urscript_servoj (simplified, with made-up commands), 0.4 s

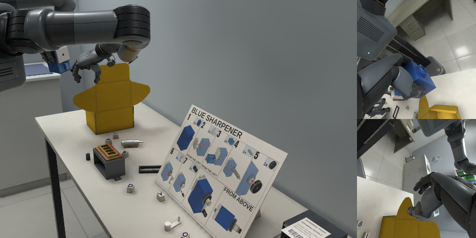R joints 62 88 -80 121 -39 45 63, 413 -100 297, 31 33 -89, -55 83 12, 49, tips 17 14 123, 26 79 125, 6 80 124, -13 41 66. L joints 77 58 -59 113 123 -104 -109, 442 104 355, 16 -8 -98, 98 -6 17, 51, tips 17 -15 124, 27 -82 125, 6 -82 125, -16 -82 121. Torso joints 768. Base. Camera -532 -1047 661, 81 46 -37, 50 -86 3
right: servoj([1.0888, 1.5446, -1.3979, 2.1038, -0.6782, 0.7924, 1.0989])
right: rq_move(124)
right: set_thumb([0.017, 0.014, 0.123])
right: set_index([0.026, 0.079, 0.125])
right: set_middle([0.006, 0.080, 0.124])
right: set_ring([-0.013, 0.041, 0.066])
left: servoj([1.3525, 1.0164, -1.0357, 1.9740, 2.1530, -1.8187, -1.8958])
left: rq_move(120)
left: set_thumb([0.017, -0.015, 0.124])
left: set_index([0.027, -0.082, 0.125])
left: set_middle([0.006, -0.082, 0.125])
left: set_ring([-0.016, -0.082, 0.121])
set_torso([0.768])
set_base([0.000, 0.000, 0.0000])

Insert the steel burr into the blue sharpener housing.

right: servoj([1.0119, 1.6015, -1.5094, 2.0615, -0.7114, 0.5428, 1.4448])
right: set_index([0.027, 0.079, 0.125])
right: set_middle([0.006, 0.080, 0.125])
right: set_ring([-0.013, 0.041, 0.067])
left: servoj([1.3537, 1.0167, -1.0345, 1.9742, 2.1546, -1.8193, -1.8948])
left: rq_move(158)
left: set_thumb([0.024, -0.070, 0.099])
left: set_index([0.025, -0.048, 0.116])
left: set_middle([0.006, -0.063, 0.120])
left: set_ring([-0.020, -0.075, 0.120])
set_base([0.000, 0.000, 0.0003])
